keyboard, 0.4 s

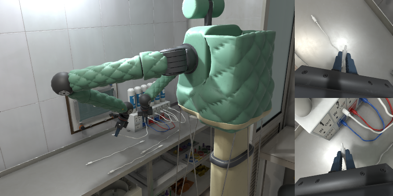R -51 743 1716, -5 91 40, 99 0 13, 12. L -242 743 1496, -40 91 7, 17 0 99, 12. Base. Camera 880, -1 31 95, 100 4 0

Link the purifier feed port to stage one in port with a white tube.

R> a10 f7 w32 q17 x12 L> d35 r1 w75 e17 x12
